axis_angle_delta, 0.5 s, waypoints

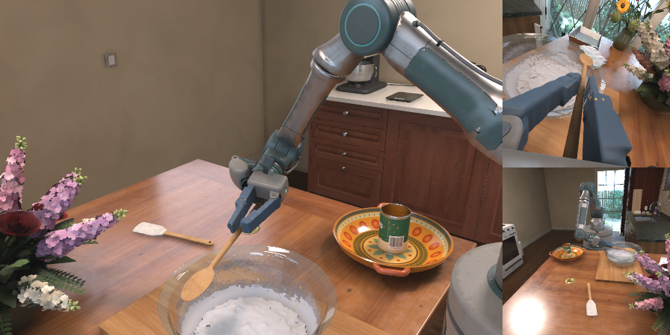R 579 168 205, -20 91 -37, 97 23 6, 10. Camera 45 725 644, 61 -70 -37, -76 -65 -3

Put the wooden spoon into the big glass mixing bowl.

position: -7.3 -1.0 -3.4; rotation: -0.96 -0.24 0.17 19.3; gripper: 0.7
